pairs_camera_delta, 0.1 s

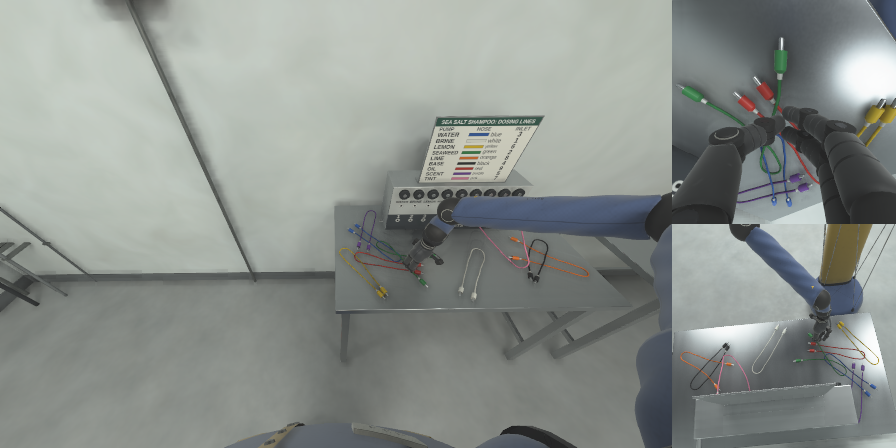R 340 181 999, -5 59 81, -80 46 -38, 0, tips 0 -9 176, 15 7 178, -15 7 178. Base. Camera 1748, 0 -73 -68

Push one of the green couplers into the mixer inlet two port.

position x=+22 y=+6 z=-20 rotation rx=-6.0 ry=+2.4 rz=-0.4 thumb thumb_x=+0 thumb_y=+17 thumb_z=-9 index index_x=+0 index_y=-15 index_z=-7 middle middle_x=+0 middle_y=-16 middle_z=-7 | base forward=+0 left=+0 turn_left=+0.0
